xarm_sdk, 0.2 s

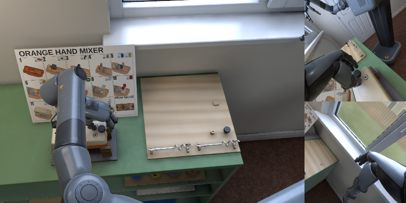R 421 -330 405, 0 0 -100, 100 0 0, 96, tips 17 -13 122, 29 106 123, 6 107 125, -18 107 121. L 558 336 157, -1 1 -100, 37 93 1, 31, tips 17 -23 124, 26 -71 124, 6 -71 125, -13 -40 67. Camera 104 381 1011, 48 -24 -84, -41 -91 4
right.set_servo_cartesian([420.9, -330.3, 404.9, -179.9, -0.1, 89.7])
right.set_gripper_position(850)
right.move_thumb(16.9, -12.7, 121.9)
right.move_index(29.1, 106.0, 123.5)
right.move_middle(5.6, 107.0, 124.6)
right.move_ring(-18.0, 106.8, 121.1)
left.set_servo_cartesian([557.8, 335.6, 157.3, 179.5, -0.6, 158.1])
left.set_gripper_position(277)
left.move_thumb(17.1, -23.1, 123.5)
left.move_index(25.7, -70.8, 124.3)
left.move_middle(5.6, -71.0, 124.8)
left.move_ring(-13.1, -40.2, 66.7)

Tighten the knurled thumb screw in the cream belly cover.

right.set_servo_cartesian([420.9, -331.0, 404.8, -179.9, -0.1, 89.7])
right.move_thumb(16.8, -12.7, 121.9)
right.move_index(29.1, 105.9, 123.5)
left.set_servo_cartesian([558.4, 334.5, 160.1, 179.9, -0.4, 185.1])
left.set_gripper_position(280)
left.move_thumb(17.2, -23.0, 123.6)
left.move_index(25.7, -70.9, 124.3)
left.move_middle(5.6, -71.9, 124.8)
left.move_ring(-13.3, -40.8, 66.0)
